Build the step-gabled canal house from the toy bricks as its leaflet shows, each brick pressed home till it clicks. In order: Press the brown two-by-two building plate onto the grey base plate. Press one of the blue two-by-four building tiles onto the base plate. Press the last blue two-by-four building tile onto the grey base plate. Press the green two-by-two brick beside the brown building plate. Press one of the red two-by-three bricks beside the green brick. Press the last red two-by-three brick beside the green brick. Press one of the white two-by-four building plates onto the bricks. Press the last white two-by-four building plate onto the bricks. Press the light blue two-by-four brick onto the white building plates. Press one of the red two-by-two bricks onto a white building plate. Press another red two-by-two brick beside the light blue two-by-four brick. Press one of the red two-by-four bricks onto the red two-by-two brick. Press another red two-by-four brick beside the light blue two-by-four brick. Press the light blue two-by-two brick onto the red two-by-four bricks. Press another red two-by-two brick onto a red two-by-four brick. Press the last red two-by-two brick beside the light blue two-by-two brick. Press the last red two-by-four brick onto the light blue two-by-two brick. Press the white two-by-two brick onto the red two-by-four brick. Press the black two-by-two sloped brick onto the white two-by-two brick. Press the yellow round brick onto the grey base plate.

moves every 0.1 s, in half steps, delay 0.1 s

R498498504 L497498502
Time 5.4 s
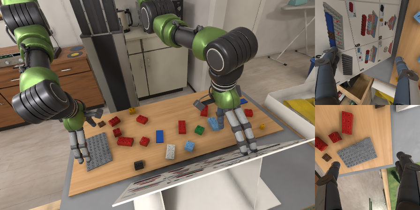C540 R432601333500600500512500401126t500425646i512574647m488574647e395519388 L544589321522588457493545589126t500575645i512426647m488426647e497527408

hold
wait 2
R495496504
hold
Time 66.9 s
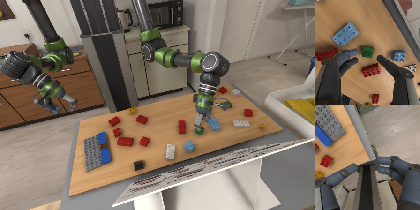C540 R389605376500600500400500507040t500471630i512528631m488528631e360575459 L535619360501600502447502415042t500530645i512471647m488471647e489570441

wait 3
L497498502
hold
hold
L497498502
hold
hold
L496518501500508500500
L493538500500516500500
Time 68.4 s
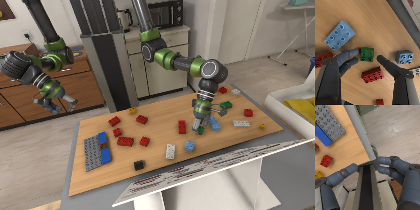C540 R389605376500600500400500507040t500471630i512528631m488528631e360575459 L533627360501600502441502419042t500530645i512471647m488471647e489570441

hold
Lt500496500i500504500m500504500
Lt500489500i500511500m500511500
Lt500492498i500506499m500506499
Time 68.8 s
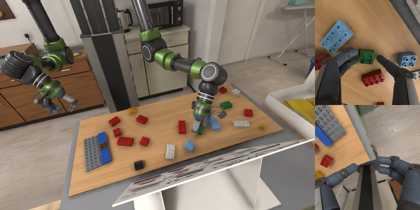C540 R389605376500600500400500507040t500471630i512528631m488528631e360575459 L533628360501600502441502420039t500528645i512473647m488473647e489570441

Lt500498500i500502500m500502500
Lt500495499i500504499m500504499
Lt500483495i500514496m500514496
Lt500473488i500522492m500522492
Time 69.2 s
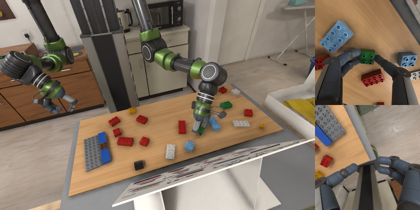C540 R389605376500600500400500507040t500471630i512528631m488528631e360575459 L533628360501600502441502420030t500524645i512477646m488477647e489570441

Lt500470485i500524490m500525490
Li500525490
Lm500525490
Lt500473487
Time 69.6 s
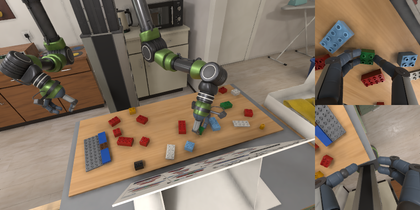C540 R389605376500600500400500507040t500471630i512528631m488528631e360575459 L533628360501600502441502420025t500520644i512478646m488478646e489570441

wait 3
L497496502
L494480502
L488460501500502500500
L468438497500504500500
L440428493500508500500
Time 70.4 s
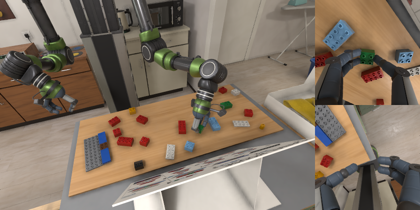C540 R389605376500600500400500507040t500471630i512528631m488528631e360575459 L532624360501600502440502420025t500520644i512478646m488478646e489570441

L408432486502512499500
L385444483502514499500
L371460481502518499500
L367474482500518500500
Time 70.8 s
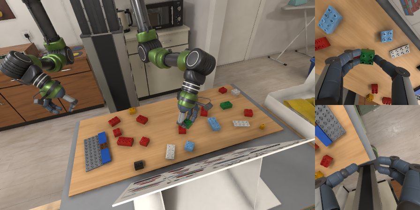C540 R389605376500600500400500507040t500471630i512528631m488528631e360575459 L513612357502600502434503425025t500520644i512478646m488478646e483572443

L364484481500520500500
L364492481500520500500
L363496480500522500500
L363502480500520500500
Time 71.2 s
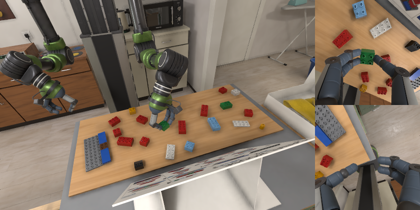C540 R389605376500600500400500507040t500471630i512528631m488528631e360575459 L493610354503600502426504433025t500520644i512478646m488478646e478572444

L364506481501520502500
L364510481501520502500
L364512481501520502500
L364514481500520500500
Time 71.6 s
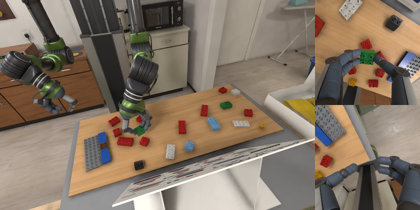C540 R389605376500600500400500507040t500471630i512528631m488528631e360575459 L466612349504600503417505444025t500520644i512478646m488478646e472572442

L366516480500518500500
L366518480500518500500
L367522482500516500500
L368524481500516500500
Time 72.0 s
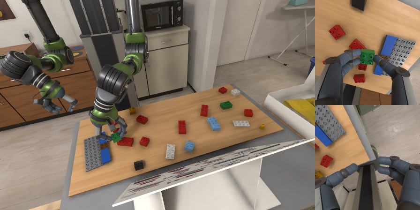C540 R389605376500600500400500507040t500471630i512528631m488528631e360575459 L442615345505600503412506453025t500520644i512478646m488478646e467571437

L378528484500512500500
L392528486500510500500
L420528490498508501500
L446526495
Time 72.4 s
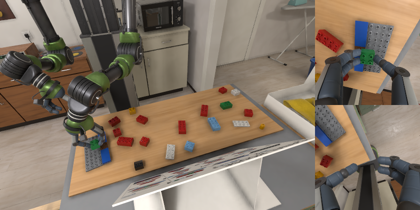C540 R389605376500600500400500507040t500471630i512528631m488528631e360575459 L423621342506600503409507460025t500520644i512478646m488478646e460568431

L473518497
hold
L498500501
hold
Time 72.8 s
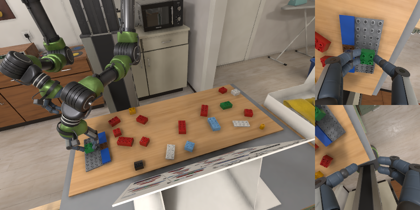C540 R389605376500600500400500507040t500471630i512528631m488528631e360575459 L419623342505600502408506460025t500520644i512478646m488478646e459568430

hold
hold
hold
L504498502
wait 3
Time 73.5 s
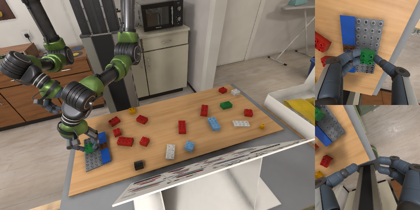C540 R389605376500600500400500507040t500471630i512528631m488528631e360575459 L420623342505600502408506460025t500520644i512478646m488478646e459568430

hold
L504512502501500502500t500473488i500526489m500526489
L507522502
L506520501
L503508498
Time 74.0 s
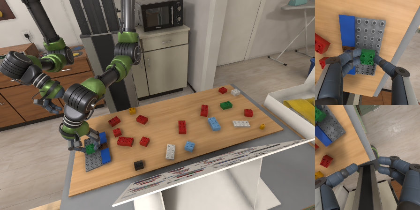C540 R389605376500600500400500507040t500471630i512528631m488528631e360575459 L420626342505600503408505460025t500521644i512479646m488478646e460568430

L504500499
L507500502
L504500505
L499502506
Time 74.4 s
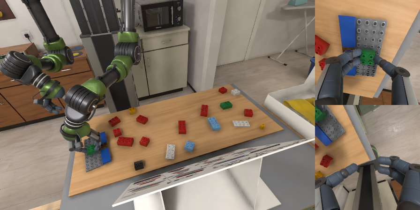C540 R389605376500600500400500507040t500471630i512528631m488528631e360575459 L421626342504600503408505460025t500521644i512479646m488479646e460568430

L499508506
L500516503
L500522503
L500526503
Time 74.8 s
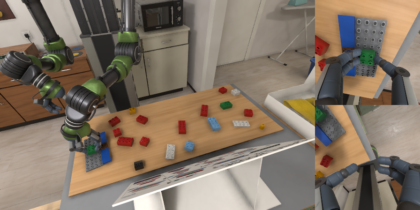C540 R389605376500600500400500507040t500471630i512528631m488528631e360575459 L421627342504600503408505460025t500520644i512478646m488478646e460568430

L500522503
Lt500472487i500524491m500525491
hold
hold
Rt500498502i500501502m500502502
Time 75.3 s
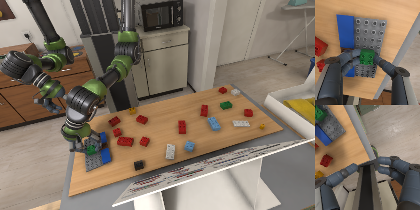C540 R389605377500600500400500507040t500471630i512528631m488528631e360575459 L420627342504600502408505460025t500520643i512478646m488478646e460567429

Rt500488510i500511510m500511510
Rt500471516i500528516m500528516 L502522503501500502500
Rt500461514i500535514m500535514
Rt500467507i500530507m500530507
hold
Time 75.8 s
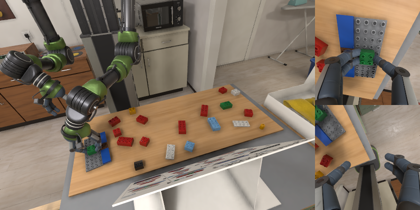C540 R389605377500600500400500507104t500438647i512559647m488559647e360575459 L420627342504600502408504460025t500520643i512478646m488478646e460567429

Rt500492499i500510499m500510499
hold
Rt500499499
R503500498497490500500t500508500i500492500m500491500 L501514504t500486494i500513496m500513496
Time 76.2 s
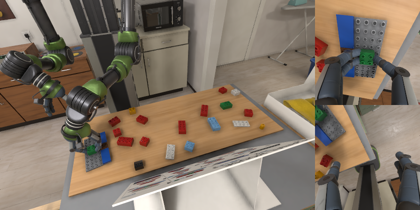C540 R389605377500600500400500507126t500425646i512573647m488573647e360575459 L420627342504600502408504460025t500520643i512478646m488478646e460567429

R507502500493474498500t500512500i500488500m500488500 L501504504t500499500i500501500m500501500
R513502500484454495500t500511500i500489500m500489500 L501496504t500501500i500499500m500499500
R516502505471438494500t500510499i500490499m500490499 L501494504t500502500i500498500m500498500
R520502510461428494500t500510499i500490499m500489499 L502482503t500502500i500498500m500498500
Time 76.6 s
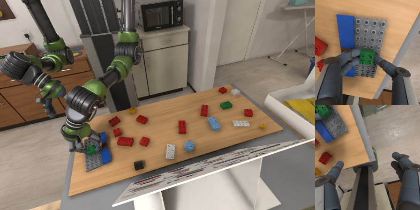C540 R390606376502600496400501493109t500436646i512562647m488562647e360575459 L420627342504600503408505460028t500521644i512476646m488476646e460568430

R522500513455424496500t500511500i500489500m500489500 L505460504
R523502510452422499500t500512500i500488500m500488500 L524440505498496501500t500501500
R524504509452422503500t500512500i500487500m500487500 L552428506498490501500t500502500m500499500
R523504508452420509500t500511500i500488500m500488500 L583430508498484501500t500503501i500499500
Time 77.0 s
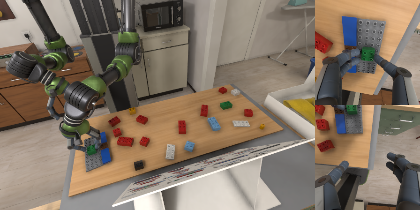C540 R394606377511596473413496451084t500448646i512550647m488550647e358574465 L422621342504600503409504460032t500523644i512474646m488474646e460568430

R525504506452422513500t500512500i500488500m500488500 L607436510498478501500t500503501
R525504506453422517500t500512500i500489500m500490500 L623448511498474501500t500503501
R528504507454422522500t500504500i500497500m500497500 L631458512498472501500t500502501
R526504508456422528500t500514497i500488498m500488498 L630466511498472501500
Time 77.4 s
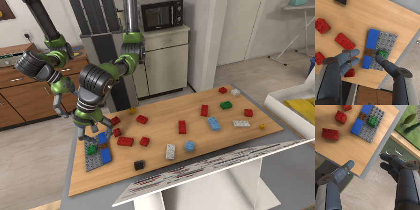C540 R398607377523586455446472421056t500462646i512536647m488536647e356573471 L438610343502600502414503449036t500526645i512474646m488474646e466570435

R526504505459422533500t500504499i500497499m500497499 L626474511497472502500
R526504505463424537500t500515497i500489498m500489498 L610486510498474501500
R528504504467424542500t500497501i500502501m500503501 L589496509498478501500
R528504504468424544500i500503501m500503501 L561502505500486500500
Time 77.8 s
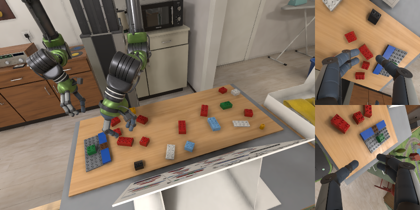C540 R404607378532578446500443418035t500474644i512527645m488527645e352573470 L462605345500600500425500434037t500528645i512474646m488474646e472572440

R528504504469424545500
R526504505470424547500
R526504505473426547500
R526504505474426549500
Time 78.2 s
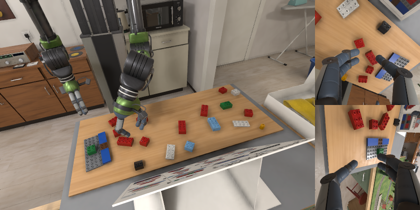C540 R409608379535577447551437442045t500468645i512531646m488531646e350573466 L468606345500600500428500431037t500528645i512474646m488474646e473572440

R528504504476424548500
R528504504481424549500
R527504503485424551500
R527504503491424552500
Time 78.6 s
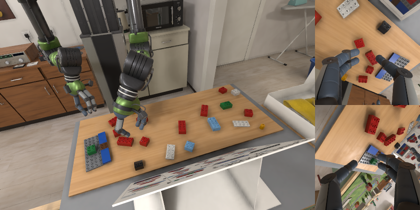C540 R414609379535581453586452482046t500468645i512531646m488531646e350574462 L468606345500600500428500431037t500528645i512474646m488474646e473572440

R527504503495422551500
R527504503501422549500
R527504503506422548500
R527504503510422547500
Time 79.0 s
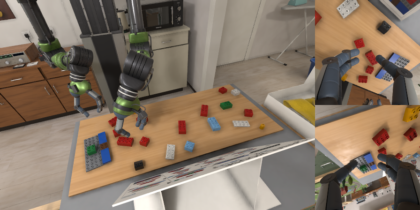C540 R418610379528590466594480527046t500468645i512531646m488531646e355575456 L468606345500600500428500431037t500528645i512474646m488474646e473572440

R527504503515420546500
R527504503517418542500
R527504503519416538500
R526506501517416532500
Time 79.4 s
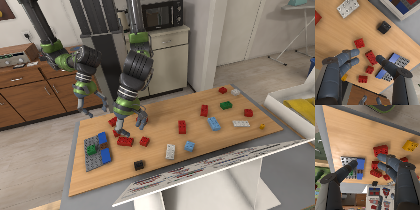C540 R423611380514598485573500568046t500468645i512531646m488531646e361575451 L468606345500600500428500431037t500528645i512474646m488474646e473572440

R527508503516414528500
R527508503513412520500
R525508504511408514500
R525510504506408508500
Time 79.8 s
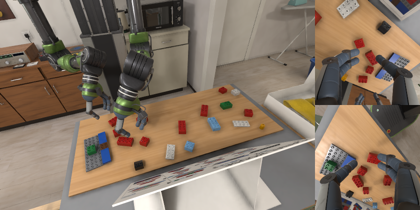C540 R427613380503600498535501593046t500468645i512531646m488531646e364575449 L468606345500600500428500431037t500528645i512474646m488474646e473572440

R526512505505406504500
R526514505503408500500
R525516504502412499500
R522518503500422497500
